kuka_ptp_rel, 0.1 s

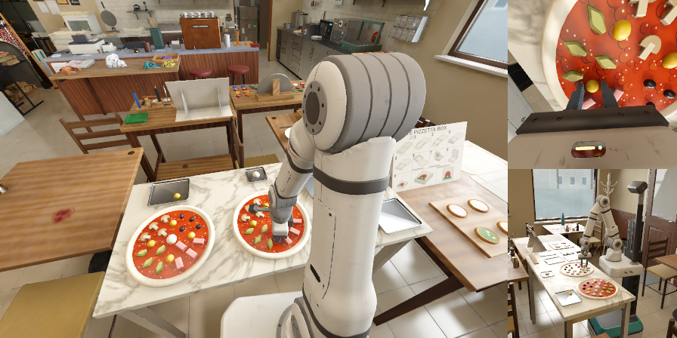R joints -5 16 145 -1 18 -77, 360 27 881, 1 -1 -100, 99 -12 1, 32. Torso joints 497. Base. Camera 7 143 1535, 74 -7 -67, -9 -100 0

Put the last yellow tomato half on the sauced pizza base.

PTP_REL {A1 0.01, A2 -0.71, A3 -0.04, A4 0.05, A5 0.74, A6 -0.06}
